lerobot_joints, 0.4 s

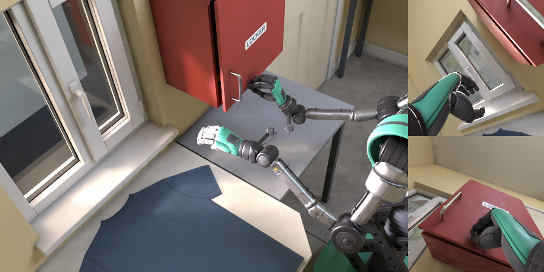R joints 30 -6 -33 64 19 44 -13, 615 85 1106, 91 40 12, -11 -4 99, 0, tips 15 43 124, 21 52 126, 4 51 125, -12 51 122, -28 53 109. L joints 5 26 10 117 4 -37 23, 574 381 1099, 75 16 -64, -62 -13 -77, 40, tips 15 -20 124, 21 -74 125, 4 -74 125, -12 -74 121, -27 -77 109. Torso joints 333. Base. Camera -113 1062 2169, 49 -47 -73, -76 -64 -9
{"right_j1.pos": 29.6, "right_j2.pos": -6.2, "right_j3.pos": -33.2, "right_j4.pos": 63.9, "right_j5.pos": 18.6, "right_j6.pos": 44.4, "right_j7.pos": -12.7, "right_grip.pos": 0, "right_thumb_x.pos": 14.5, "right_thumb_y.pos": 42.7, "right_thumb_z.pos": 123.5, "right_index_x.pos": 21.5, "right_index_y.pos": 52.2, "right_index_z.pos": 125.9, "right_middle_x.pos": 3.6, "right_middle_y.pos": 50.5, "right_middle_z.pos": 124.8, "right_ring_x.pos": -12.1, "right_ring_y.pos": 51.3, "right_ring_z.pos": 121.7, "right_little_x.pos": -27.7, "right_little_y.pos": 53.1, "right_little_z.pos": 109.0, "left_j1.pos": 5.2, "left_j2.pos": 26.3, "left_j3.pos": 10.4, "left_j4.pos": 116.6, "left_j5.pos": 3.5, "left_j6.pos": -36.5, "left_j7.pos": 22.6, "left_grip.pos": 41, "left_thumb_x.pos": 14.7, "left_thumb_y.pos": -19.6, "left_thumb_z.pos": 124.2, "left_index_x.pos": 21.1, "left_index_y.pos": -74.1, "left_index_z.pos": 125.4, "left_middle_x.pos": 3.9, "left_middle_y.pos": -74.3, "left_middle_z.pos": 125.3, "left_ring_x.pos": -12.4, "left_ring_y.pos": -74.4, "left_ring_z.pos": 121.3, "left_little_x.pos": -27.0, "left_little_y.pos": -76.7, "left_little_z.pos": 109.4, "t1.pos": 332.8, "forward.pos": 0.0, "left.pos": 0.0, "turn_left.pos": 0.0}

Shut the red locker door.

{"right_j1.pos": 30.0, "right_j2.pos": -6.2, "right_j3.pos": -33.2, "right_j4.pos": 63.4, "right_j5.pos": 18.6, "right_j6.pos": 44.5, "right_j7.pos": -12.5, "right_grip.pos": 0, "right_thumb_x.pos": 14.6, "right_thumb_y.pos": 45.8, "right_thumb_z.pos": 122.5, "right_index_x.pos": 21.4, "right_index_y.pos": 49.0, "right_index_z.pos": 124.8, "right_middle_x.pos": 3.7, "right_middle_y.pos": 50.9, "right_middle_z.pos": 124.6, "right_ring_x.pos": -12.1, "right_ring_y.pos": 51.3, "right_ring_z.pos": 121.7, "right_little_x.pos": -27.5, "right_little_y.pos": 53.6, "right_little_z.pos": 109.0, "left_j1.pos": 5.2, "left_j2.pos": 26.3, "left_j3.pos": 10.4, "left_j4.pos": 116.6, "left_j5.pos": 3.5, "left_j6.pos": -36.5, "left_j7.pos": 22.6, "left_grip.pos": 42, "left_thumb_x.pos": 14.8, "left_thumb_y.pos": -19.4, "left_thumb_z.pos": 124.2, "left_index_x.pos": 21.1, "left_index_y.pos": -74.1, "left_index_z.pos": 125.4, "left_middle_x.pos": 4.0, "left_middle_y.pos": -74.9, "left_middle_z.pos": 125.2, "left_ring_x.pos": -12.4, "left_ring_y.pos": -74.4, "left_ring_z.pos": 121.3, "left_little_x.pos": -27.1, "left_little_y.pos": -76.1, "left_little_z.pos": 109.4, "t1.pos": 332.8, "forward.pos": 0.0, "left.pos": 0.0, "turn_left.pos": 0.0}
